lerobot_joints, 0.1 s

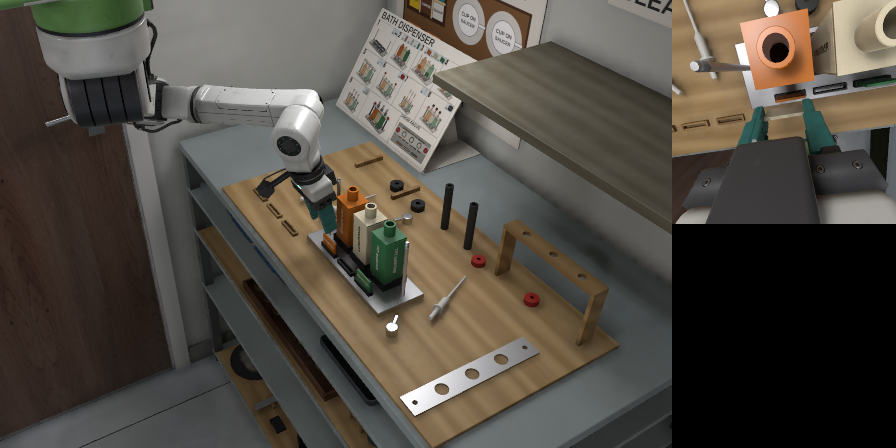R joints -75 60 102 122 -47 -86 -48, 702 30 107, 26 0 -97, 0 -100 0, 45. Torso joints 570. Base. Camera 154 -934 950, 41 68 -61, 86 -51 0
{"j1.pos": -74.8, "j2.pos": 60.4, "j3.pos": 102.2, "j4.pos": 121.8, "j5.pos": -47.4, "j6.pos": -86.1, "j7.pos": -48.3, "grip.pos": 48, "t1.pos": 570.1, "forward.pos": 0.0, "left.pos": 0.0, "turn_left.pos": 0.0}

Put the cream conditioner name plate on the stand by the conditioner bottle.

{"j1.pos": -67.7, "j2.pos": 57.0, "j3.pos": 100.9, "j4.pos": 121.3, "j5.pos": -44.1, "j6.pos": -89.4, "j7.pos": -53.2, "grip.pos": 37, "t1.pos": 570.2, "forward.pos": 0.1, "left.pos": 0.0, "turn_left.pos": 0.0}
